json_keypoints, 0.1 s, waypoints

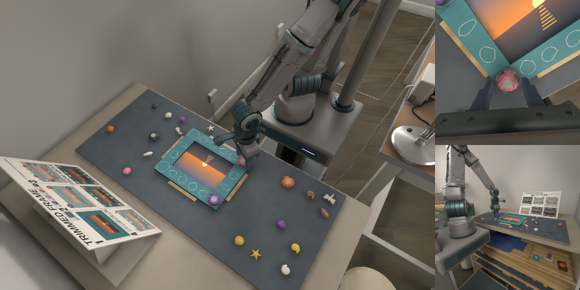R 368 -27 56, 1 1 -100, -50 -87 -1, 50. Base. Camera 817 228 864, -45 -37 -82, -59 81 -4
{"arm": {"points": [367.7, -27.9, 175.9, 385.9, 3.2, 56.2, 350.8, -57.5, 55.7]}, "base": [0.0, 0.0, 0.000]}

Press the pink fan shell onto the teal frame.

{"arm": {"points": [368.3, -28.2, 183.0, 376.1, -14.5, 63.1, 361.1, -40.7, 62.9]}}
